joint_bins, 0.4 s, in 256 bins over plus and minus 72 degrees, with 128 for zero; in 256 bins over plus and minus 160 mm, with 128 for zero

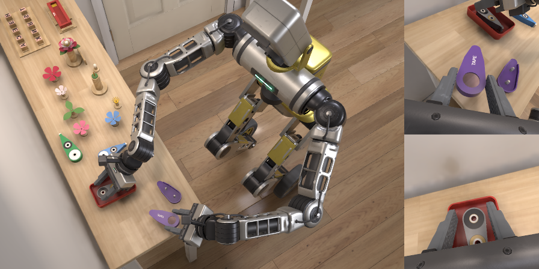R joints 81 13 -76 62 -145 73 63, 700 -108 44, 72 -17 -67, -21 -98 1, 46. L joints 60 31 -35 78 -97 75 -35, 599 122 71, 35 -71 -62, -90 -44 0, 44. Torso joints 242. Base. Camera 756 411 1272, -31 -33 -89, -75 67 1

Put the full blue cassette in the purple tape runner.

130 141 131 147 131 135 128 136 128 128 128 128 128 128 128 79 128 128 128 128
